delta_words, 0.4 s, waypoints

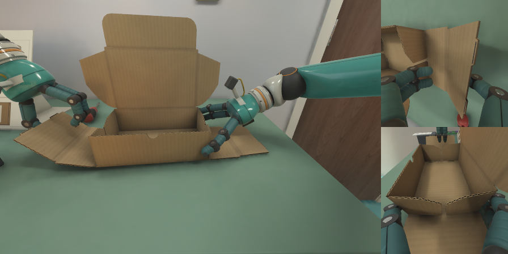R 22 187 332, -88 47 -9, -10 -1 99, 126, tips 0 -84 139, 12 80 141, -12 79 143. L -272 164 300, 40 92 2, -91 40 -9, 41, tips 0 30 130, 12 -28 130, -12 -28 130. Base. Head -7 28. Camera 221, 0 47 88, 100 0 0

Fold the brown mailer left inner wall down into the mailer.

R left 1 down 4 near 2 tipnear 1t500513506i500488505m500483506 L right 35 up 44 away 5 tipright 4 close 1t500498499i500500500m500500500
